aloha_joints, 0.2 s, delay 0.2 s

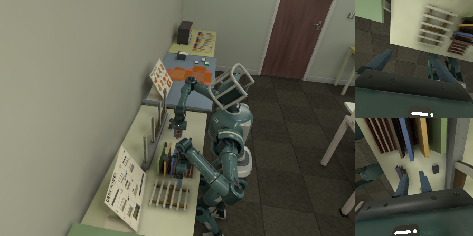R joints 99 32 -104 120 -88 78 -3, 358 -85 200, 0 0 -100, 100 0 0, 28. L joints 107 98 -77 125 106 -115 30, 269 420 352, 0 0 -100, 0 -100 0, 110. Torso joints 375. Base. Camera 203 1287 1342, 10 -81 -58, -99 -16 5
[1.867, 1.706, -1.351, 2.177, 1.848, -2.012, 0.531, 1.00, 1.735, 0.556, -1.823, 2.091, -1.533, 1.363, -0.054, 0.26, 0.375, 0.000, 0.000, 0.000]

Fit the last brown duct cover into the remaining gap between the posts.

[1.868, 1.705, -1.351, 2.177, 1.849, -2.012, 0.531, 1.00, 1.635, 0.268, -1.838, 2.013, -1.623, 1.318, 0.176, 0.26, 0.375, 0.000, 0.000, 0.000]
